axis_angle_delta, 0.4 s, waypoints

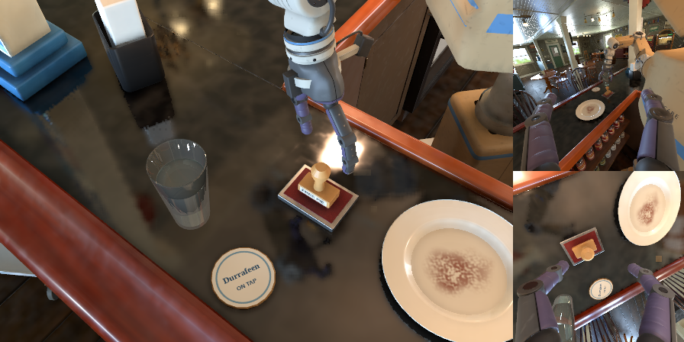R 255 -484 155, 23 14 -96, 90 34 27, 92, tips 0 -54 146, 0 54 146. L 283 113 387, 2 -100 -7, -99 -1 -11, 126, tips 0 75 146, 0 -74 147. Camera 663 -607 696, -57 3 -82, 12 99 -4

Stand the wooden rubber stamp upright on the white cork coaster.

right position: 0.0 0.4 -2.6; rotation: -0.75 0.08 0.65 28.3; gripper: 9.1; thumb: 0.0 0.0 0.0; index: 0.0 0.0 0.0
left position: 0.0 0.0 0.0; rotation: -0.60 -0.69 -0.41 0.1
